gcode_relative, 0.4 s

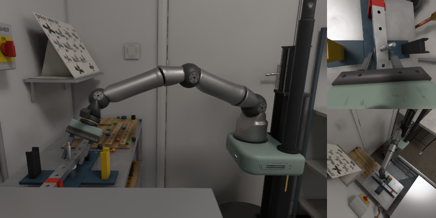R 771 350 64, 31 47 -82, 94 0 35, 47. Base. Camera 478 1070 403, -1 -97 -23, -100 1 1

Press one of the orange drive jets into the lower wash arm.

G91 G1 X-9.1 Y-4.3 Z41.6
